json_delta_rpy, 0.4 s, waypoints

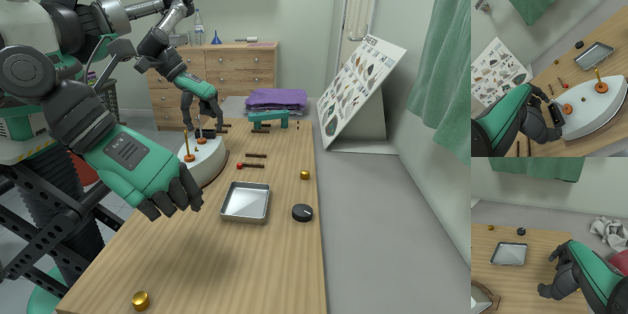R 505 -237 126, 1 43 -90, 94 -32 -14, 35, tips 15 12 124, 15 80 125, 7 44 74, -10 40 66, -21 39 60. L 443 77 104, 2 1 -100, -100 -2 -2, 39, tips 16 -11 124, 14 -85 125, 6 -45 65, -10 -43 56, -22 -41 51. Base. Camera 669 -533 364, -21 85 -48, 98 21 -4

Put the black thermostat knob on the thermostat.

{"right": {"position": {"x": 60.6, "y": 35.2, "z": -21.2}, "rotation": {"roll": -9.1, "pitch": -0.1, "yaw": -15.3}, "grip": 0.30, "thumb": {"thumb_x": 0.4, "thumb_y": 2.9, "thumb_z": 0.0}, "index": {"index_x": 0.1, "index_y": -1.5, "index_z": -0.2}, "middle": {"middle_x": 0.0, "middle_y": 0.0, "middle_z": -0.6}, "ring": {"ring_x": 0.0, "ring_y": 0.1, "ring_z": -0.9}, "little": {"little_x": 0.2, "little_y": 0.0, "little_z": -1.0}}, "left": {"position": {"x": 2.0, "y": 48.5, "z": 34.4}, "rotation": {"roll": -3.4, "pitch": 0.4, "yaw": -7.2}, "thumb": {"thumb_x": -0.5, "thumb_y": 1.3, "thumb_z": -0.1}, "index": {"index_x": 1.5, "index_y": 1.5, "index_z": 0.0}, "middle": {"middle_x": 0.0, "middle_y": 0.7, "middle_z": 7.8}, "ring": {"ring_x": 0.0, "ring_y": 2.5, "ring_z": 8.1}, "little": {"little_x": 1.1, "little_y": 2.5, "little_z": 6.9}}}
